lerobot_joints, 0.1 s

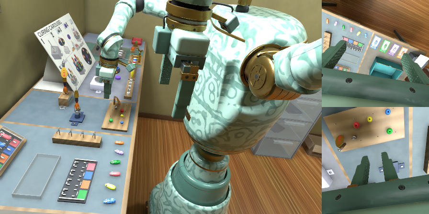R joints 107 32 -116 108 -112 80 -119, 450 -134 114, 1 0 -100, 16 99 0, 25. L joints 6 129 23 123 164 -101 70, 339 312 381, 0 0 -100, 0 100 0, 110. Torso joints 319. Base. Camera 456 663 578, -24 -81 -53, -97 18 16
{"right_j1.pos": 106.9, "right_j2.pos": 31.7, "right_j3.pos": -115.6, "right_j4.pos": 107.7, "right_j5.pos": -111.9, "right_j6.pos": 79.9, "right_j7.pos": -119.1, "right_grip.pos": 23, "left_j1.pos": 6.1, "left_j2.pos": 128.9, "left_j3.pos": 22.7, "left_j4.pos": 122.9, "left_j5.pos": 163.9, "left_j6.pos": -100.6, "left_j7.pos": 70.3, "left_grip.pos": 100, "t1.pos": 319.2, "forward.pos": 0.0, "left.pos": 0.0, "turn_left.pos": 0.0}

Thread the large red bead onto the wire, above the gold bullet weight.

{"right_j1.pos": 106.0, "right_j2.pos": 36.1, "right_j3.pos": -118.0, "right_j4.pos": 116.8, "right_j5.pos": -116.8, "right_j6.pos": 78.3, "right_j7.pos": -112.6, "right_grip.pos": 23, "left_j1.pos": 6.1, "left_j2.pos": 128.9, "left_j3.pos": 22.7, "left_j4.pos": 122.9, "left_j5.pos": 163.9, "left_j6.pos": -100.6, "left_j7.pos": 70.3, "left_grip.pos": 100, "t1.pos": 319.2, "forward.pos": -0.1, "left.pos": 0.0, "turn_left.pos": 0.0}
